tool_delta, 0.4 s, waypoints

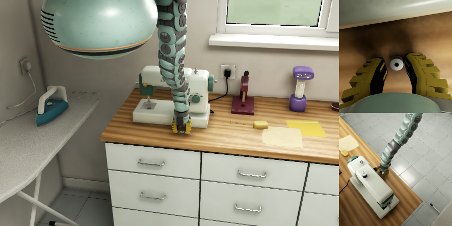R 50 845 1467, 2 99 15, 98 1 -19, 30. Camera 866, 0 46 89, 100 1 0

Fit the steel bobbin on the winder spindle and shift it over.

R499500509500500500498
